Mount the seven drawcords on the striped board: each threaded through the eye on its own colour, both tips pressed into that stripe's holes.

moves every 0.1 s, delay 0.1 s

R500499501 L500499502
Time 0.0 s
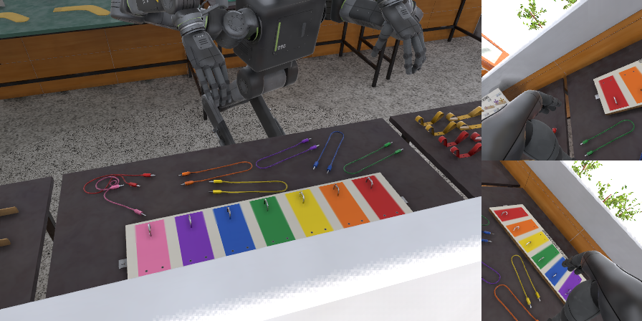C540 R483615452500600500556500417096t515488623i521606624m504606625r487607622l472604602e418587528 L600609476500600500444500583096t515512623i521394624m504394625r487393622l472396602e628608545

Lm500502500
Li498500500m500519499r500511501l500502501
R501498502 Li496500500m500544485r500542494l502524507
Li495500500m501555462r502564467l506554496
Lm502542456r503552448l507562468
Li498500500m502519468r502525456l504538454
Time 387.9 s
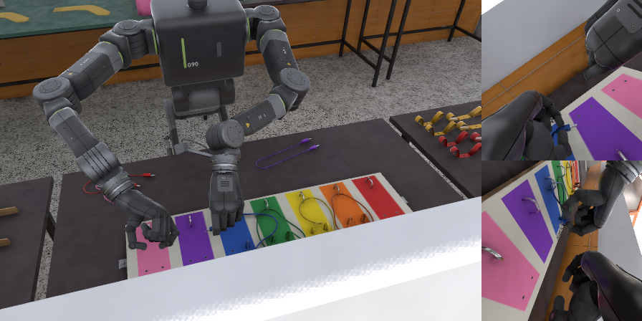C540 R453665367505571430600500507013t517527606i517567607m506543574r490541566l478539560e380625459 L486671386492597477489522597000t517465606i519444608m507456566r490458558l479459553e535634485

L502493493496511483500e491482495
L503493493496511483500t500497498e489488496
L503494493496510483500i500503498
L503494493496510483500m500500501r500501501l501500501
L502495493496511483500
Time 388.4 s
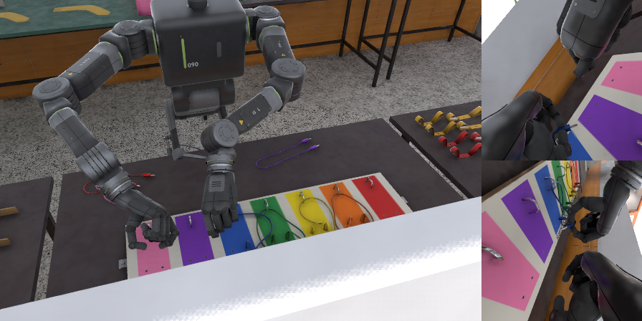C540 R453665367505571430600500507013t517527606i517567607m506543574r490541566l478539560e380626459 L488668381516594470515528595000t518465606i519444608m507456565r490457558l478459552e532625483

L503494493496511483500
L503495493496511483500t501496498i501504498
L503495494496511483500m500500499r500499499
L504497495496511483500t501495498l500500499
L504498497496511483500i501505498m500500498r499499498
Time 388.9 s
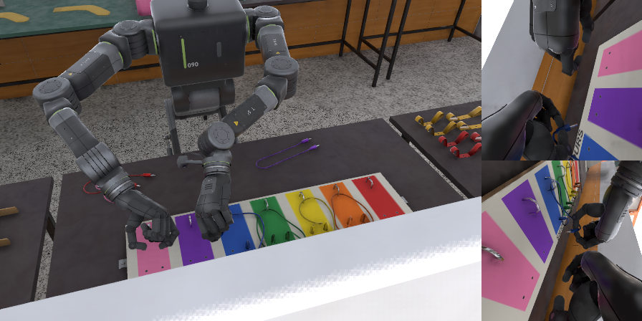C540 R453666367505571430600500507013t517527606i517567607m506543574r490541566l478539560e380626459 L490666376537584460541525588000t518465606i519444608m507456565r490458558l479459553e528623482

L505500498496510483500t500496499i500504498
L505501500495511483500t500497499i500503498m500500501r499500500e503507500
L506504502496511483500r500501501l500500501e506511502
L507507504496511483500i501504498m500500502r500501502e509511502
L508508505496510483500m500500502e510512503
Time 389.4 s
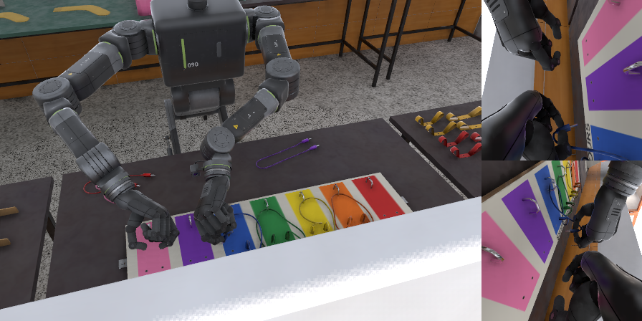C540 R453665367505571430600500507013t517527606i517567607m506543574r490541566l478539560e380626459 L493667375551568446562514577000t518465606i519444608m507456565r490458558l478459553e529625482

L508510506496510484500e511512503
L507511506497509486500e509512503
L506513505497507489500e506515504
L504512504498504493500e502515503
L502505502499502497500e500509502
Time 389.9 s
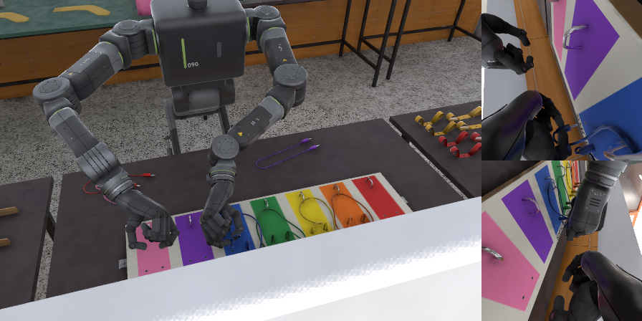C540 R453665367505571430600500507013t517527606i517567607m506543574r490541566l478539560e380626459 L496672377556551435575501566000t518465606i519445608m507456567r490458559l478459553e535630484

L500500501500501499500
hold
hold
L500501502499500501500
L500504503498500501500
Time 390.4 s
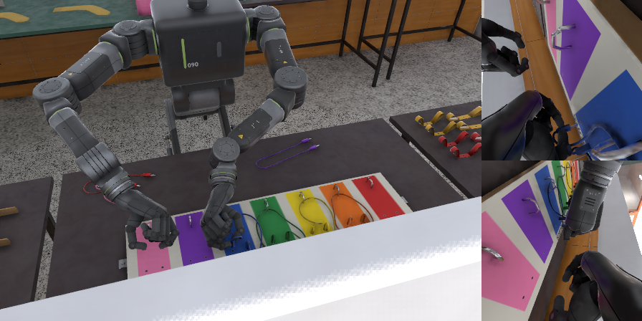C540 R453665367505571430600500507013t517527606i517567607m506543574r490541566l478539560e380626459 L496673377556550434576500565000t518465606i519445608m507456567r490458559l478459553e535633484

L501507503498500501500
L501506502
hold
hold
hold
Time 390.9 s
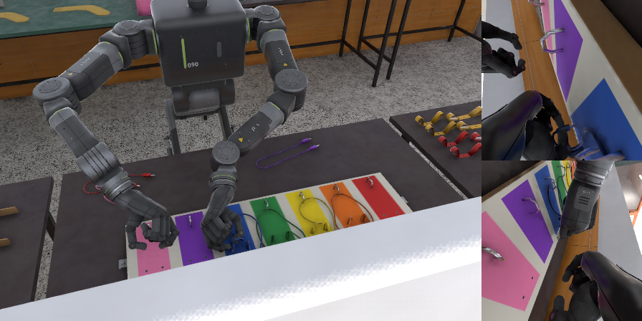C540 R453665367505571430600500507013t517527606i517567607m506543574r490541566l478539560e380626459 L496676377556549433576502565000t518465606i519445608m507456567r490458559l478459553e535635485

L501502502501500501500t501494498i501506497r500500501l501501501
L502505502t501491496i502509495m500500499r500499500l501500500
L502506502502500502500t501487493i502512492m500500498r500499499l500500499
L503506502t502485492i502514491m500500497r500499498
L503507502502500502500t503484491i502517489m500499498r500499497l500499498
